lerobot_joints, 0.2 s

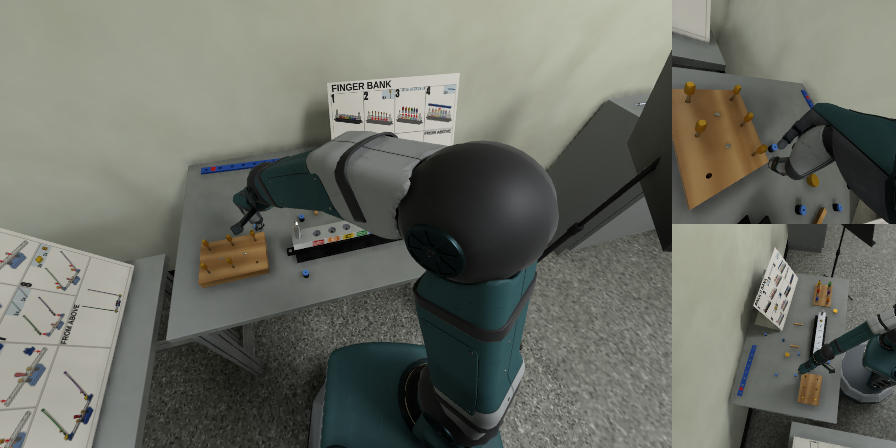R joints -49 15 112 17 -1, 406 419 891, 0 -1 -100, 65 76 -1, 8, tips 15 31 124, 15 63 125, 7 44 74. Torso joints 480. Base. Head 5 53. Camera 14 179 1424, 61 5 -79, 8 -100 0
{"j1.pos": -48.9, "j2.pos": 14.9, "j3.pos": 111.7, "j4.pos": 16.7, "j5.pos": -0.8, "grip.pos": 8, "thumb_x.pos": 14.7, "thumb_y.pos": 30.8, "thumb_z.pos": 124.2, "index_x.pos": 15.4, "index_y.pos": 62.9, "index_z.pos": 125.5, "middle_x.pos": 6.5, "middle_y.pos": 43.9, "middle_z.pos": 74.0, "t1.pos": 480.4, "forward.pos": 0.0, "left.pos": 0.0, "turn_left.pos": 0.0, "pan.pos": 4.5, "tilt.pos": 52.6}

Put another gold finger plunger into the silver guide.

{"j1.pos": -50.7, "j2.pos": 16.9, "j3.pos": 112.7, "j4.pos": 13.3, "j5.pos": 0.0, "grip.pos": 8, "thumb_x.pos": 14.8, "thumb_y.pos": 31.2, "thumb_z.pos": 124.2, "index_x.pos": 15.2, "index_y.pos": 62.1, "index_z.pos": 125.4, "middle_x.pos": 6.1, "middle_y.pos": 43.9, "middle_z.pos": 73.8, "t1.pos": 480.4, "forward.pos": 0.0, "left.pos": 0.0, "turn_left.pos": 0.0, "pan.pos": 4.5, "tilt.pos": 52.6}
